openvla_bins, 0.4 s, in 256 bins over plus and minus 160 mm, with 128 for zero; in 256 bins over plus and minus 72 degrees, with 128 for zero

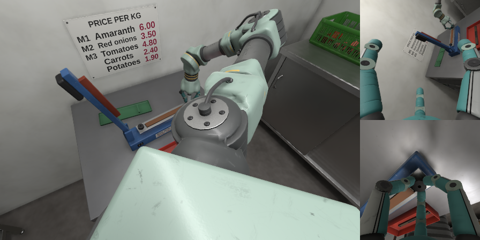R 47 -91 843, -1 63 77, 79 48 -38, 20, tips 0 -19 146, 16 6 144, -15 12 145. L -429 148 195, 38 -67 64, 83 55 8, 142, tips 0 82 147, 71 -41 147, -71 -41 147. Base. Head -73 51. Camera 690, 0 -63 -77

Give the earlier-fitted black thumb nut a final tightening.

128 129 127 128 180 192 10 128 127 129 128 130 128 126 127 129 128 128 128 128 128 128 255 128 128 128 128 128 128 128 128 128 128 128 128 128 128
